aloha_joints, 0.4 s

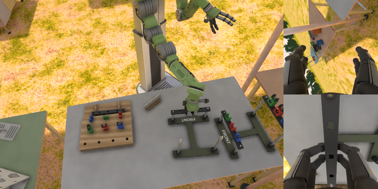R joints 17 31 46 20 42 -121 62, 615 -358 104, -3 2 -100, 79 -61 -3, 0, tips 19 -7 143, 18 3 141, -18 5 142, -18 -5 142. L joints -25 -47 61 132 100 128 144, 405 196 313, 73 26 -63, -66 3 -75, 126, tips 18 74 147, 18 -74 147, -18 -74 147, -18 74 147. Torso joints 743. Base. Camera 914 -895 1139, -48 33 -81, 66 74 -9
[-0.445, -0.820, 1.065, 2.297, 1.754, 2.227, 2.515, 1.00, 0.018, 0.074, 0.147, 0.018, -0.074, 0.147, -0.018, -0.074, 0.147, -0.018, 0.074, 0.147, 0.296, 0.537, 0.796, 0.341, 0.731, -2.105, 1.086, 0.00, 0.019, -0.007, 0.143, 0.018, 0.003, 0.141, -0.018, 0.005, 0.142, -0.018, -0.005, 0.142, 0.743, 0.000, 0.000, 0.000]

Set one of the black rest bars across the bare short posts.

[-0.443, -0.819, 1.064, 2.296, 1.755, 2.226, 2.515, 1.00, 0.018, 0.074, 0.147, 0.018, -0.074, 0.147, -0.018, -0.074, 0.147, -0.018, 0.074, 0.147, 0.296, 0.539, 0.796, 0.339, 0.731, -2.106, 1.088, 0.07, 0.019, -0.017, 0.146, 0.018, 0.010, 0.146, -0.018, 0.010, 0.146, -0.018, -0.010, 0.146, 0.743, 0.000, 0.000, 0.000]
